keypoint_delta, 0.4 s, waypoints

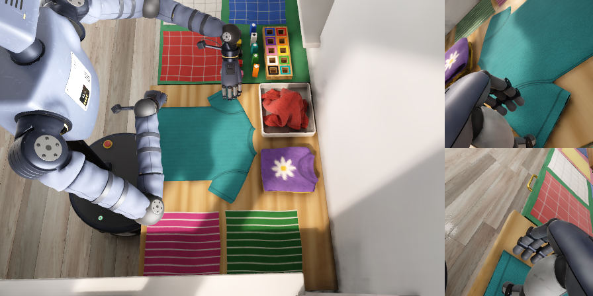R -249 1183 628, 0 100 -1, -1 1 100, 40, tips 15 19 124, 21 74 125, 4 74 125, -12 75 122, -28 77 109. L 24 1183 717, 0 100 0, -4 0 100, 42, tips 14 -19 124, 21 -76 125, 4 -75 125, -12 -76 122, -27 -78 109. Base. Camera 1985, 1 93 37, 100 -1 0

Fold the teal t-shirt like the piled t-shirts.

R499526502502501503500500503t500499500i500499500m500500500l500500500 L501526503501500495499499504t500500500i500500500m500500500r500500500l500500500 B500500500
